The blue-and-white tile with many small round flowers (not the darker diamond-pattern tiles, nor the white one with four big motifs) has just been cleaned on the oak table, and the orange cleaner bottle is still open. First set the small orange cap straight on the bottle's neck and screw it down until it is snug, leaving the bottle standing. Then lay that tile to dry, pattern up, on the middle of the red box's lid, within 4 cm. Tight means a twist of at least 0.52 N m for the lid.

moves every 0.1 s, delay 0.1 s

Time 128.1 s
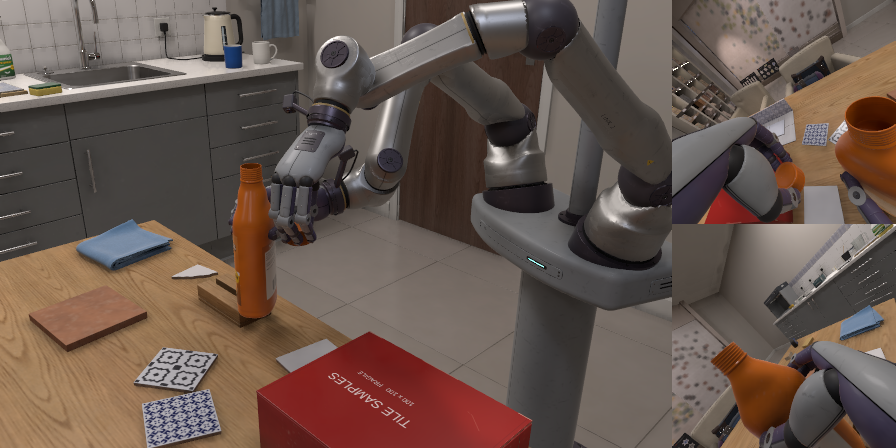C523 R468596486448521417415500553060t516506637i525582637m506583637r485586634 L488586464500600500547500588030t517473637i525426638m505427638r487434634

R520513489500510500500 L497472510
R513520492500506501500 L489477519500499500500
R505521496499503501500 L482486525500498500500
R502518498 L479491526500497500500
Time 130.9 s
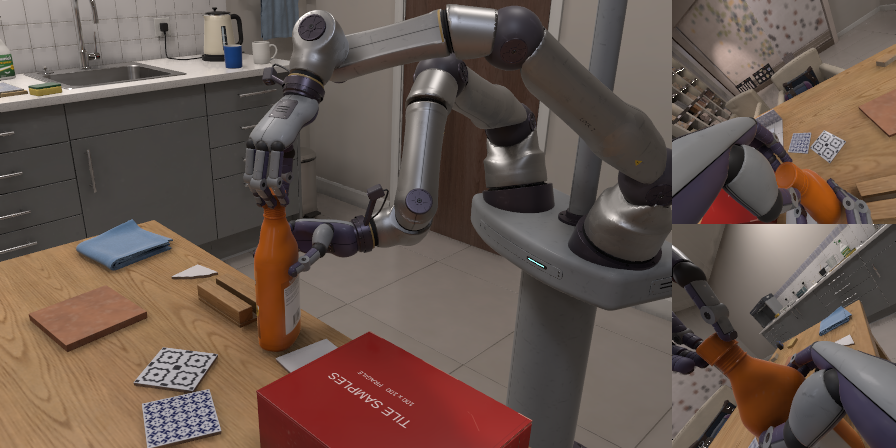C523 R475609482438521425423500564060t517506637i525582637m506583637r485586634 L476580480500600500551500586030t517473637i525426638m506427638r487434634

hold
hold
hold
L500503500
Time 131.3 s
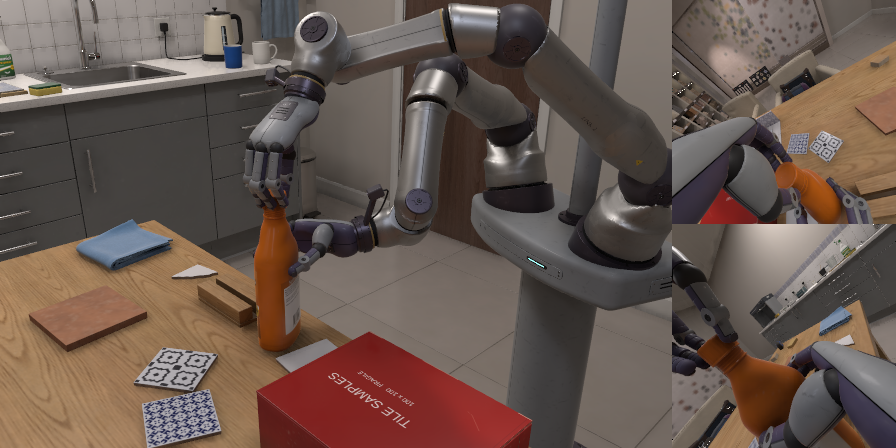C523 R475609482438521425423500564060t517506637i525582637m505583637r485586634 L477580480500600500553500585030t517473637i525426638m505427638r487434634

Rt503542492r500494499 L500505500
L500506500
L500506500500501500500
L500504500500508500500
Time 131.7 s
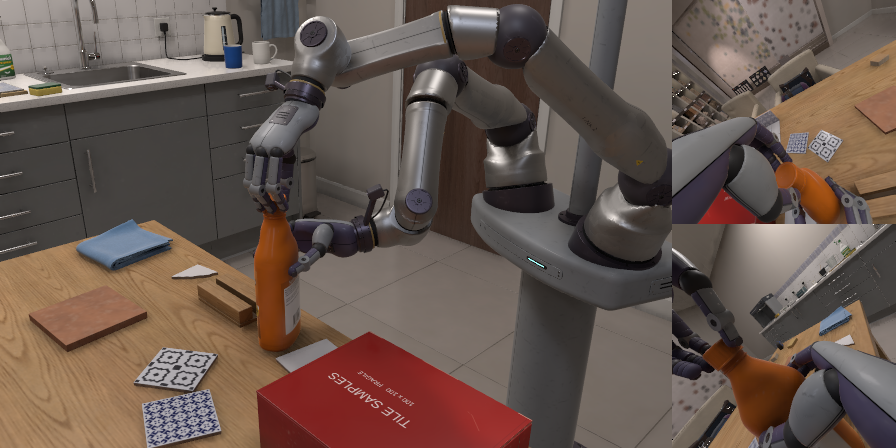C523 R475609482438521425423500564060t517506637i525582637m506583637r485586634 L476582480500600500553500585030t517473637i525426638m506427638r487434634

L500501500500517500500
L501501500500526500500
L501501500500532500500
L501501500501536500500
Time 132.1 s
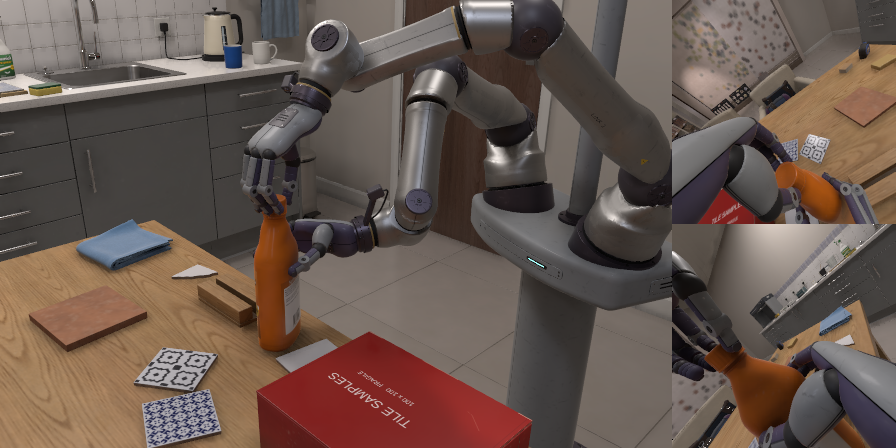C523 R475609482438521425423500564060t517506637i525582637m506583637r485586634 L476583480500600500571500570030t517473637i525426638m506428638r487434634

L500501500501536500500
L501501500501535500500
L501501500500533500500
Rt502542492i499482496r499495499 L501501500500533500500
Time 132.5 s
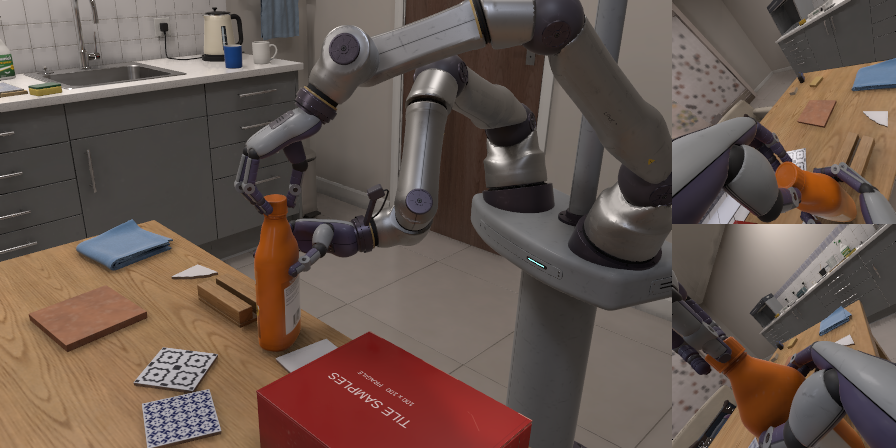C523 R475609482438521425423500564060t517506637i525582637m506583637r485586634 L477583480500600500598500519030t518473637i525426638m505428638r487434634

L501501500501533499500
L501501501501534499500
L501501501501536499500
L501501502501532500500
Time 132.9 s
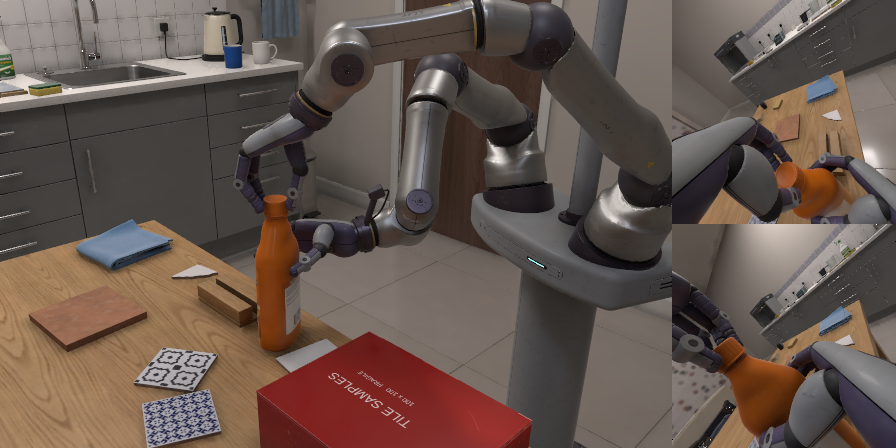C523 R476609482438521425423500564060t517506637i525581637m506583637r485586634 L477583480500600499595500470030t518473637i525426638m506428638r487434634

L501500501501525500500
L501500501500515499500
L501501500500507499500
hold
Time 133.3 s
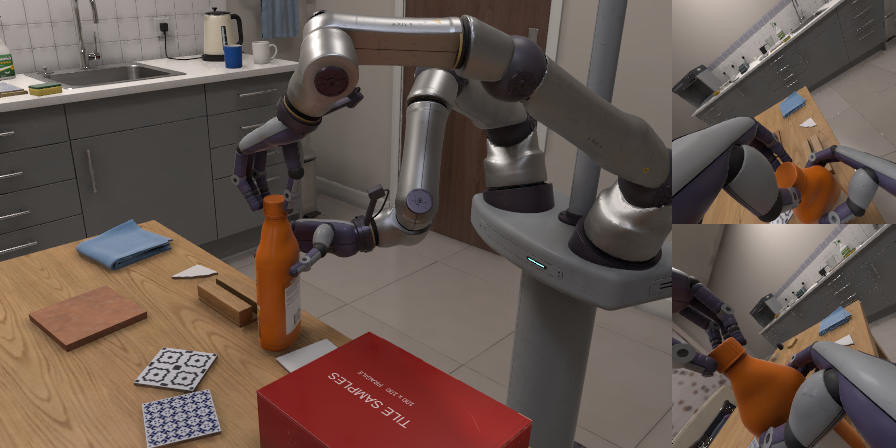C523 R476609482438521425423500564060t517506637i525581637m505583637r485586634 L477583480500600499581500442030t518473637i525426638m505428638r487434634

hold
Lt503465488i498524491
L501500500t501483496i499512497m500507498
Lt500501500i500499500m500499500
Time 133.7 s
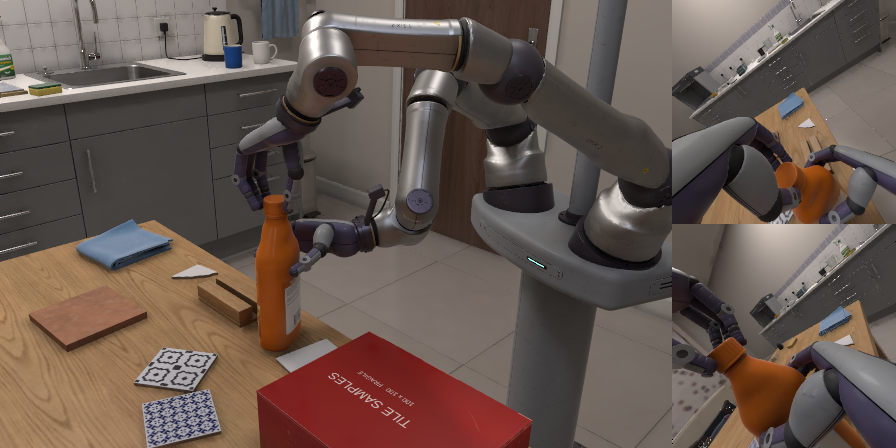C523 R476609482438521425423500564060t517506637i525581637m506583637r485586634 L477583480500600500581500441030t518473637i525426638m506428638r487434634

Rt502543492i499483497m500490498r499495499 L501499500r500499500
L501499500500498500500t500501500i500499500m500498500r500498500
Ri499483497r499495499 L500499500500492500500t500502500i500499500m500499500r500497500
Ri499483496r499495500 L500499499500484500500t500503500i500498500m500498500r500496500
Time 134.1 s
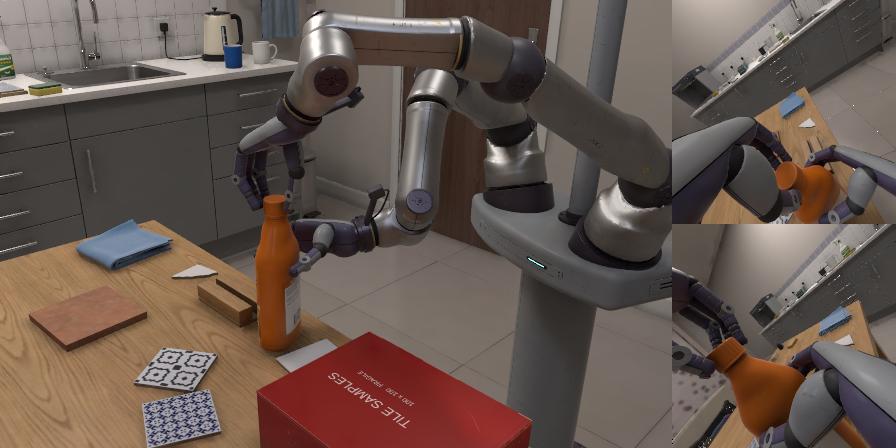C523 R476609482438521425423500564060t517506637i525581638m505583638r485586633 L477583480500600500582500443035t517475637i525423639m506425639r487433634

Ri499482496r499495500 L500499498500473499500t500507500i501493499m500492499r499486500
Ri499482496r499495500 L501499498500465499500t499507500i501490499m500489499
Ri499482496r499495499 L501500499500463500500t499504500r499488500
Ri499483496r499495499 L500499501499464501500i500498500m500497500r499494500
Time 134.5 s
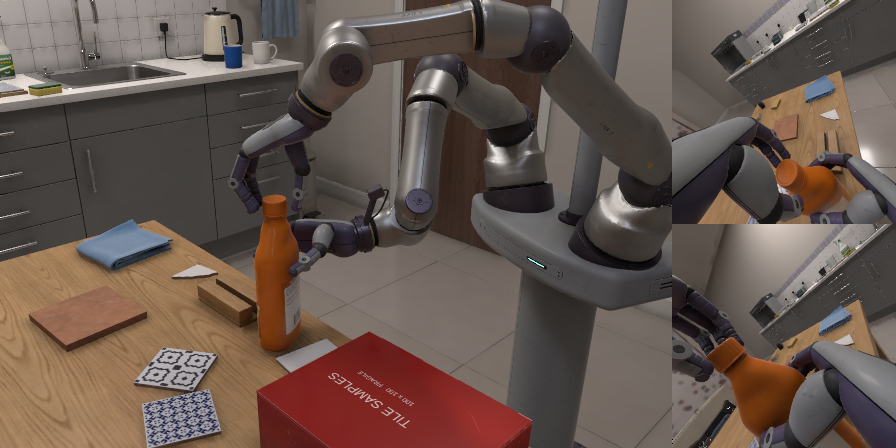C523 R475609482438521425423500564060t517506637i525582637m506583638r485586634 L477583479501600500598499481051t517482637i526414638m506415638r486419634

Ri499483496r499495499 L499499501499465501500i500502500m500501500
Ri499483496r499495499 L499498502499465501500
Rt501542492i500483496r499495499 L499499501500464501500r500499500
Ri500483496r499495499 L499499502500461501500i500501500
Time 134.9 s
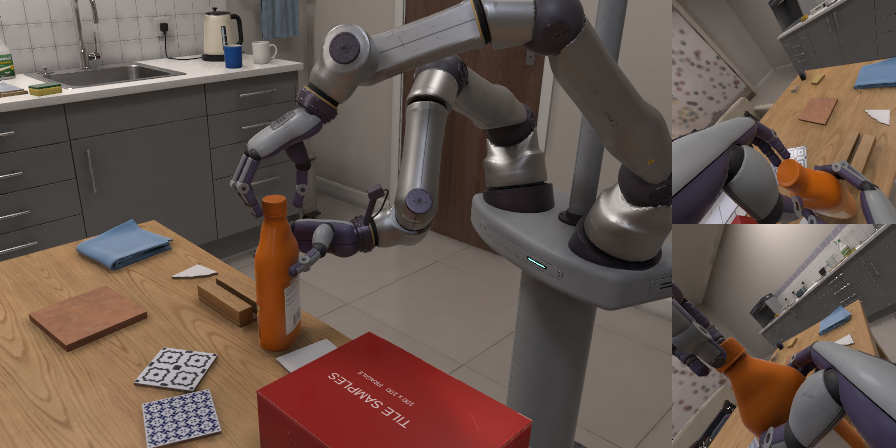C523 R475609482438521425423500564060t517506637i525582637m505583638r485586634 L477583479501600500596499527051t516483637i526414638m505414638r485415634

Ri500483496r499495500 L499500501499457500500
Ri500483497r499495500 L499500501499453500500
Ri500483497r499495500 L500500501499457500500
Ri500483497r499495499 L500500500499468500500
